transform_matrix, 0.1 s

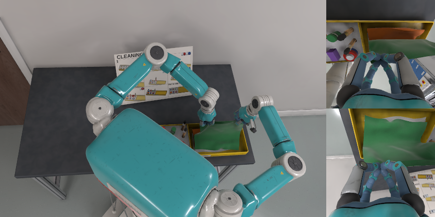R 526 -152 981, -2 17 -99, 4 98 17, 2, tips 0 -8 120, 8 0 119, 0 7 119, -7 0 118. L 411 -29 981, 4 -15 -99, 100 -4 5, 2, tips 0 9 120, 9 0 121, 0 -6 119, -6 0 119. Base. Camera -240 -145 2167, 43 24 -87, 60 -79 8
right matrix: -0.999 0.042 -0.022 0.526 0.038 0.985 0.170 -0.152 0.029 0.169 -0.985 0.981; gripper: 0.002; thumb: 0.000 -0.008 0.120; index: 0.008 0.000 0.119; middle: 0.000 0.007 0.119; ring: -0.007 0.000 0.118
left matrix: 0.043 0.998 0.041 0.411 0.988 -0.036 -0.148 -0.029 -0.146 0.047 -0.988 0.981; gripper: 0.002; thumb: 0.000 0.009 0.120; index: 0.009 0.000 0.121; middle: 0.000 -0.006 0.119; ring: -0.006 0.000 0.119
base: 0.000 0.000 0.000

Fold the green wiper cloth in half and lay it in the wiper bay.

right matrix: -0.999 0.042 -0.022 0.527 0.037 0.985 0.170 -0.151 0.028 0.169 -0.985 0.980; gripper: 0.000; thumb: 0.000 0.005 0.110; index: -0.014 0.000 0.104; middle: 0.000 -0.014 0.104; ring: 0.013 0.000 0.104
left matrix: 0.042 0.998 0.041 0.412 0.988 -0.036 -0.148 -0.028 -0.146 0.047 -0.988 0.980; gripper: 0.000; thumb: 0.000 -0.006 0.110; index: -0.017 0.000 0.101; middle: 0.000 0.015 0.103; ring: 0.015 0.000 0.103
